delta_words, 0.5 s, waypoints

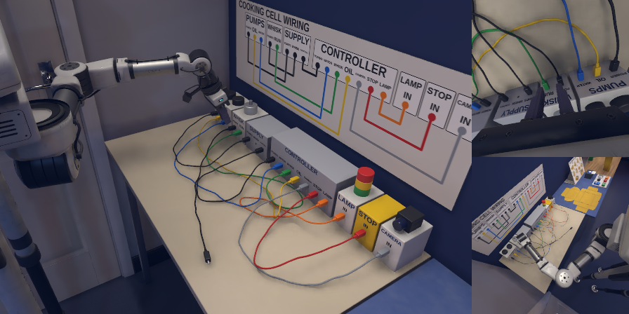R -37 610 1147, 33 93 16, -43 0 90, 24. Base. Camera 715, 0 56 83, 100 0 0

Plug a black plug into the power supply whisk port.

R left 10 up 13 near 107 cw 21 B500500500
